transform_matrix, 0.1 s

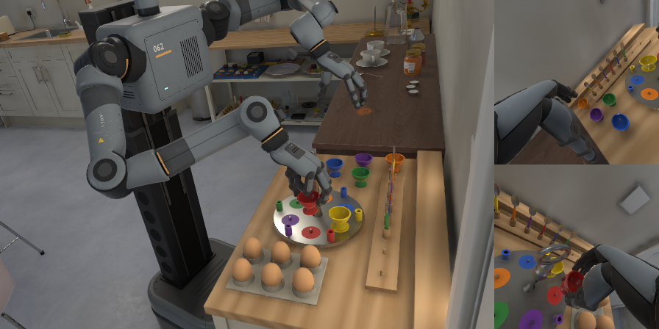R 593 -135 126, 1 0 -100, 100 0 1, 43, tips 16 18 123, 26 77 124, 6 78 125, -13 42 56. L 522 197 213, 0 0 -100, -100 0 0, 96, tips 17 13 122, 29 -106 123, 6 -107 125, -18 -107 121. Base. Camera 971 -782 655, -56 66 -50, 81 57 -14
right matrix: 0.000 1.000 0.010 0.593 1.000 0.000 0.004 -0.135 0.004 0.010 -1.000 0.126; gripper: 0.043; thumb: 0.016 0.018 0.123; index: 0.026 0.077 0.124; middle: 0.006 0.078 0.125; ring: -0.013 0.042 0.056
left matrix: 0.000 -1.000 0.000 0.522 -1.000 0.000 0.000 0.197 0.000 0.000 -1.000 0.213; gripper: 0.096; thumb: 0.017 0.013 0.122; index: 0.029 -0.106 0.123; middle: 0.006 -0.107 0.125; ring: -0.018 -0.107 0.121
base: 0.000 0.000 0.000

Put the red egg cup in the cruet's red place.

right matrix: -0.001 1.000 0.000 0.593 1.000 0.001 0.000 -0.135 0.000 0.000 -1.000 0.122; gripper: 0.028; thumb: 0.017 0.029 0.121; index: 0.026 0.072 0.124; middle: 0.006 0.071 0.123
left matrix: 0.001 -1.000 0.000 0.522 -1.000 -0.001 0.000 0.198 0.000 0.000 -1.000 0.213
